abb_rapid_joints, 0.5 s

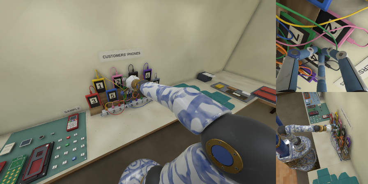R joints -34 -17 -40 123 8 -1 -18, 569 -79 210, 95 -2 -32, 31 -3 95, 10, tips 0 -22 146, 7 2 145, -8 3 145. Torso joints 294. Base. Head -26 35. Camera 20 112 516, 74 -36 -57, -44 -90 0
MoveAbsJ [-33.9,-17.0,-40.1,123.0,7.6,-1.2,-17.7], vmax, fine, tool0;
g_MoveTo 9.5;
Set_thumb [0.0,-21.9,145.8];
Set_index [7.3,2.1,145.0];
Set_middle [-8.4,2.5,145.4];
Set_torso [293.7];
Set_base [0.0,0.0,0.0];
Set_head [-26.1,34.8];

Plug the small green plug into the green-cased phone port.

MoveAbsJ [-36.0,-17.4,-42.1,124.1,6.9,-2.2,-18.3], vmax, fine, tool0;
g_MoveTo 0.6;
Set_thumb [0.0,-9.2,140.1];
Set_index [-8.8,-5.3,134.7];
Set_middle [9.0,-5.4,134.1];
Set_base [0.0,-0.1,0.0];
